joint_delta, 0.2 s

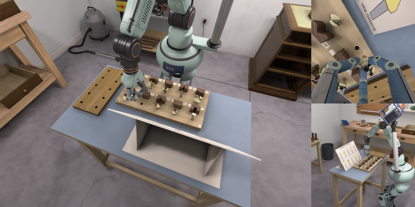R joints 9 20 107 2 43 51, 443 -73 67, 1 -1 -100, 49 -87 1, 19, tips 0 -17 146, 16 10 146, -15 9 146. Torso joints 215. Base. Camera 845 191 612, -57 -23 -79, -36 93 -1

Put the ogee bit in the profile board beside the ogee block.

R477500525501478518485t500510496i486492493m512494494 B500500500
